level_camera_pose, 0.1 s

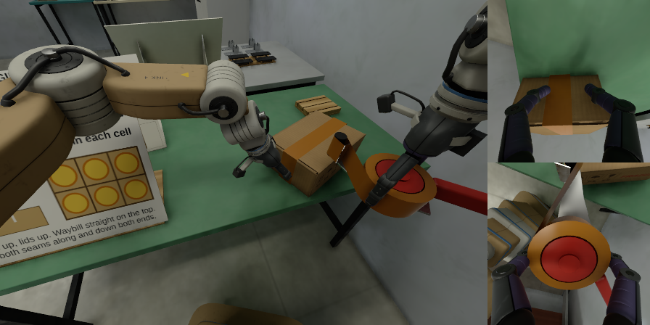R 263 284 219, 0 100 0, 83 0 56, 99, tips 0 -58 146, 0 58 147. L 87 418 379, 38 87 32, -64 0 76, 55, tips 0 34 146, 0 -38 147. Base. Camera 480, 0 72 69, 100 0 0
R566571305500600500583500556099t500500500i500500500 L522605345538587532436500576055t500500500i500500500 B500500500

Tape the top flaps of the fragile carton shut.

R566570305500600500583500556084t500525500i500456496 L520593343538587532436500577055t500502500i500501500
